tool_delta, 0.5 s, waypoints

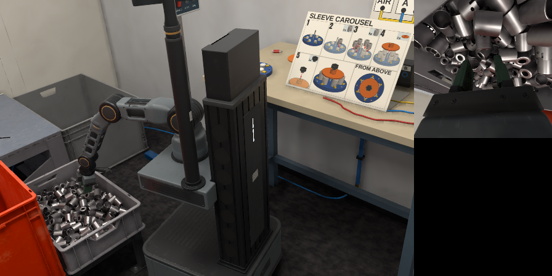R -694 1149 1617, -32 94 13, 45 27 -85, 41. Base. Camera 1543, -5 50 87, 100 9 0

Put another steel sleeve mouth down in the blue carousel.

R512502555499500493500 B500500500
